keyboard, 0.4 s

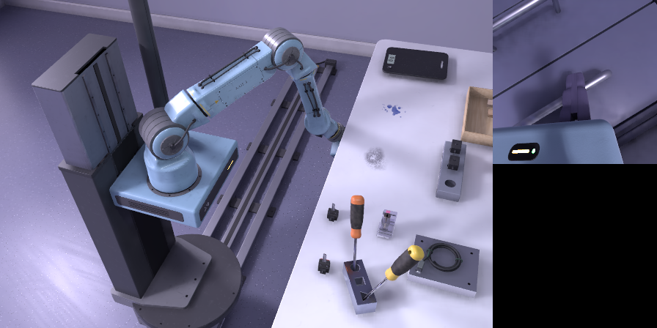R 295 1214 1317, 68 72 13, 25 -40 88, 0. Base. Camera 1253, -5 70 71, 100 7 0

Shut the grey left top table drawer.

> a28 r3 w11 z17
